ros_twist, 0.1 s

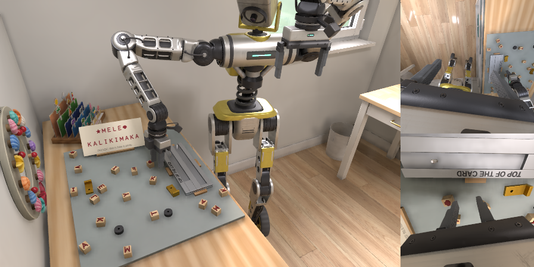R 263 -431 66, 5 -8 -100, 86 52 0, 40. L 442 -14 475, 0 0 -100, 0 -100 0, 110. Base. Camera 1157 -405 766, -83 13 -54, 15 99 0

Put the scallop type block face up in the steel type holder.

right_twist: {linear: {x: -0.074, y: -0.053, z: 0.015}, angular: {x: 0.00, y: 0.00, z: -0.05}}
right_gripper: {position: 0.040}
left_twist: {linear: {x: 0.000, y: 0.000, z: 0.000}, angular: {x: 0.00, y: 0.00, z: 0.00}}
left_gripper: {position: 0.110}
cmd_vel: {linear: {x: 0.000, y: 0.000}, angular: {z: 0.00}}
